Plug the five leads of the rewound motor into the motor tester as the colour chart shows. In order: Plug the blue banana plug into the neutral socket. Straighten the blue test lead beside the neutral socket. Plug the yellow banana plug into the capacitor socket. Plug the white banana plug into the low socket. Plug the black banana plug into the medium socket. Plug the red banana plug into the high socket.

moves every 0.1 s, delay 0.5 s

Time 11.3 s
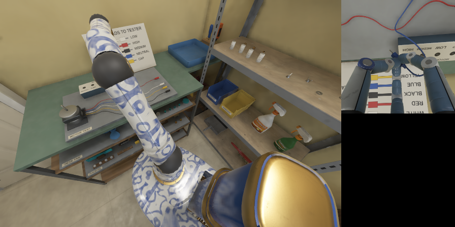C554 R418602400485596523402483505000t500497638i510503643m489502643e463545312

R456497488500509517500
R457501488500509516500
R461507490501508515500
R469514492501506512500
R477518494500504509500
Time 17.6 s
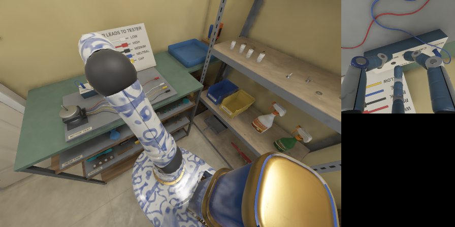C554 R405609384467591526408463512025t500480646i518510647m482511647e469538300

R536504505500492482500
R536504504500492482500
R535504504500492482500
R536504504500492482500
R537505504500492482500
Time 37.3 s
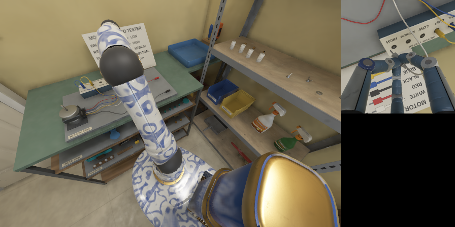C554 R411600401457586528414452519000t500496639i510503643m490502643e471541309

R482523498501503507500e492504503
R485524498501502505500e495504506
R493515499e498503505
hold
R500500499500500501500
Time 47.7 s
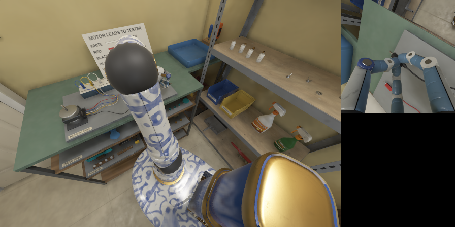C554 R494616390550581531426558466001t500496639i510502643m490502643e481534297

R466487507499509518500
R465489507499509518500
R464492507500508518500
R464494507500508518500
R463494507500509518500
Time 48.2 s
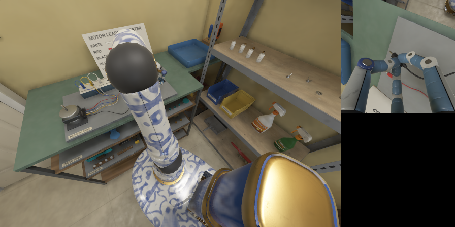C554 R483609391536590526413542474001t500496639i510502643m490502643e481535299

R462495507499509518500
R463495507499509518500
R463495507500509519500
R462495506500509519500
R463495506500509518500
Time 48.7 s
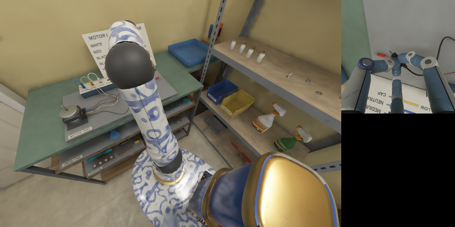C554 R465605395512597522402514488000t500496639i510502643m490502643e478536303

R463496507500509518500
R463496507500509518500
R463495507500509519500
R463495506500508519500
R463496506500509518500
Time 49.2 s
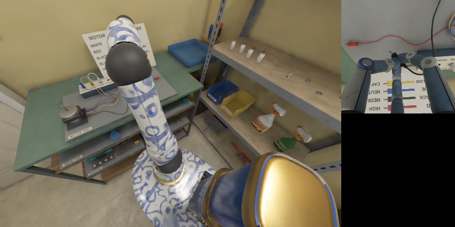C554 R443603398483596521402482505000t500496639i510502643m490502643e476538307

R463498506500509518500
R462502506500509518500
R465506506500508516500e492504503
R471512505500506513500
R477519503500505510500
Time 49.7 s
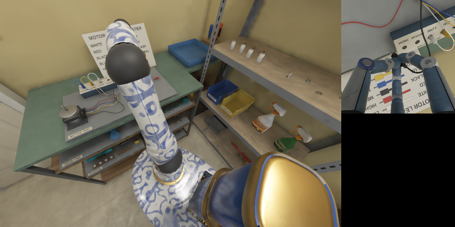C554 R422600401456586525415451520000t500496638i510502643m490502643e475539309

R483523503500504507500
R487523502500503505500
R492515501
R497504500
hold
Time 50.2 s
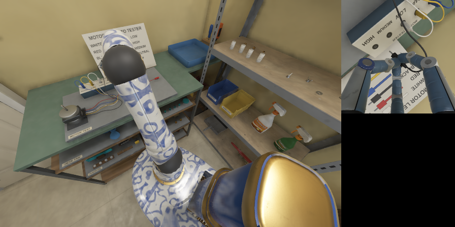C554 R402602405438571532436430532000t500496638i510502643m490502643e472541311

hold
R500505499499500500500
R500509498
R500510499499500500500
R500509499
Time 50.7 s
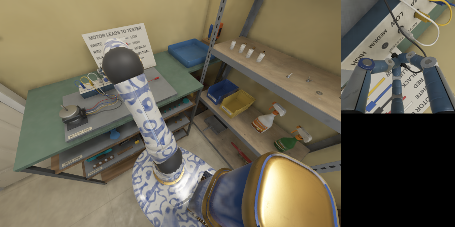C554 R396610406434567535443425535000t500496638i510502643m490502643e470543314

R500509500
R500510500
R500508500
R500505500
hold
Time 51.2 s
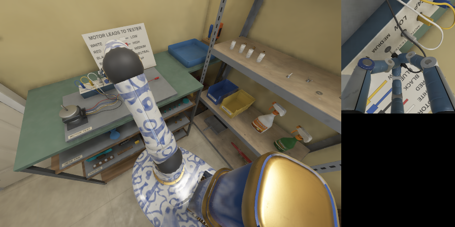C554 R396613405434567534443426536000t500496638i510502643m490502643e470543315

hold
R500506500t500511493i470487475
R501510500
R501513500
R500514501m529485475
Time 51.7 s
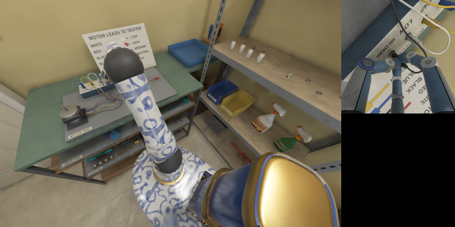C554 R396616405433567534444425536000t500497638i511502643m490503643e469544316

R500512501
R500508500
R499503500
R499499500
R499498500
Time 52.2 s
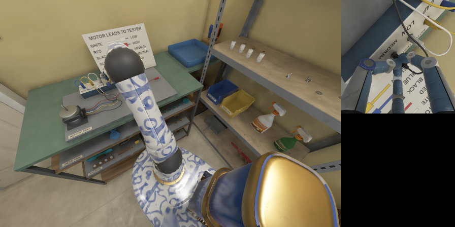C554 R396619405433566534444425535000t500499637i511503644m490505643e469544317

hold
R500499500
hold
hold
R500500500t500503498i478491483m522489484
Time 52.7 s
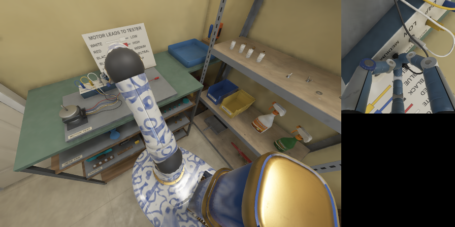C554 R396618405434567534443426536000t500499637i511502644m490504643e469544316

Rt500491505i493500496m506498497
Rt500482509i506507502m493506503
R500499500t500482508i508509503m491507503
R500497500i509510504m490508504
R500497500t500493502i507508503m494505502
R500498500t500494502i502502501m499502501
Rt500495502i499499500m501500500
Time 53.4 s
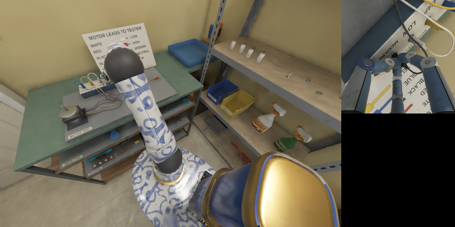C554 R396618405434567534443426536004t500492641i511502644m490504643e469544316

Rt500495502m501499500
hold
R502499499
R513489494
R524478489500499498500t500495502
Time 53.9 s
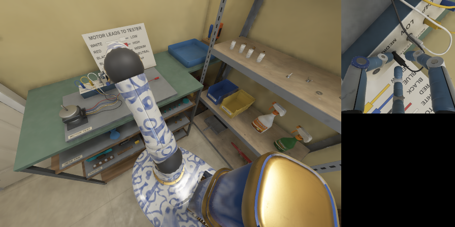C554 R396617405434567534443426536027t500481646i520512647m481511647e469544316

R529477491500496493500t500500501
R528485498500493487500t500502500
R525493503500492484500t500503499
R523497505500492483500t500502499
R521500507500491482500
R519501508500491482500
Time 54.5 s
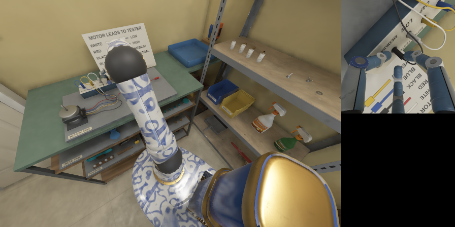C554 R403611402435568533441427535028t500476648i518510647m482510647e474540311

R518501507501491483500
R518502506501491483500
R519502507500492483500
R518502507500492483500
R519502507501491483500
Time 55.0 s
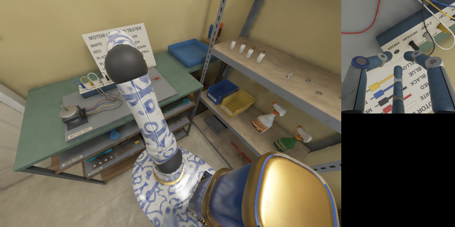C554 R415609404451583526420445525026t500479647i518510647m482510647e473541312

R519502506501491483500
R518503506501492483500
R518503506500492483500
R519503506500491483500
R518504506501491483500
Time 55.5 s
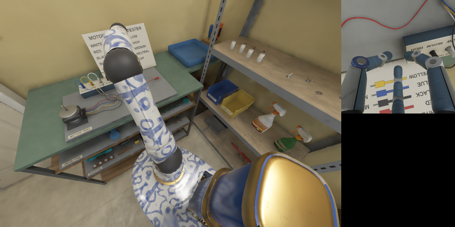C554 R427610407476595520404473510026t500479647i518510647m482510647e468546317

R518504506501492483500
R518504506501492483500
R519505506501492483500e488508501
R519505506501492483500e487507499
R518505506500492484500
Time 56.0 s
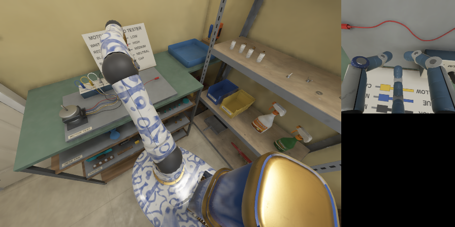C554 R438611411503598520400505493026t500479647i518510647m482510647e463550321

R519506505500491483500
R519506505501491483500
R518506505501491483500
R519506506501492483500
R517505505501492485500
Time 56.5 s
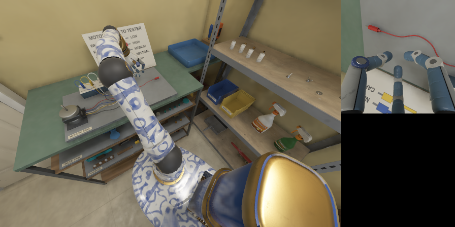C554 R449613414530592524409535478026t500479647i518510647m482510647e458554322

R511503503501495490500
hold
hold
hold
R511510505
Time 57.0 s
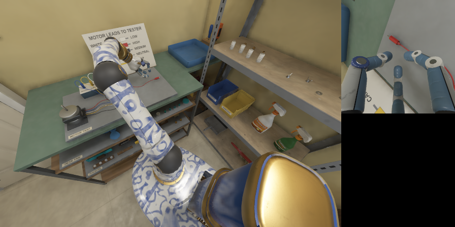C554 R461617418554578532431563464026t500479647i518510647m482510647e452557321

R521520510500499500500
R522523511
R517520509
R511517506
R506512503
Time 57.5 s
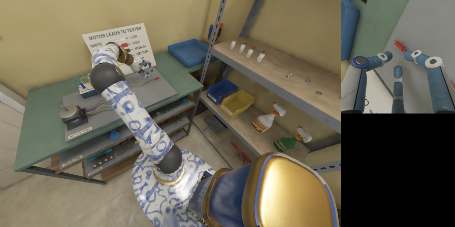C554 R463617418558574534436567462026t500479647i518510647m482510647e451557320

R502507501
hold
Ri500501500
hold
Rt500503500i497500500m503499500
